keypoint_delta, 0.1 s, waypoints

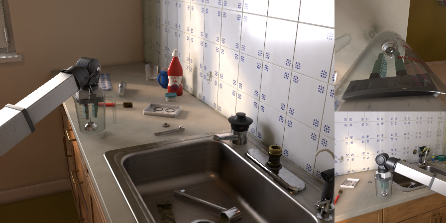R -301 517 1300, -3 100 -6, -88 -6 -47, 22. Camera 603, 0 36 93, 100 0 0

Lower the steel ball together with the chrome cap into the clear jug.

R500467499500500502500500502
